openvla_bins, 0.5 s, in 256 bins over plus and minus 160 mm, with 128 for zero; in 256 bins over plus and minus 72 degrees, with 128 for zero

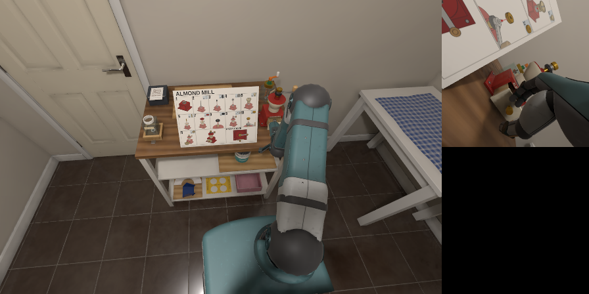R 294 -84 1044, 33 8 94, -9 -99 12, 40, tips 15 19 124, 24 75 125, 7 74 125. Base. Head -7 55. Camera 1707, 0 -58 -82

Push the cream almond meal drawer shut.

126 116 155 129 128 127 108 128 128 128 128 128 128 128 128 128 128 128 128 128 128
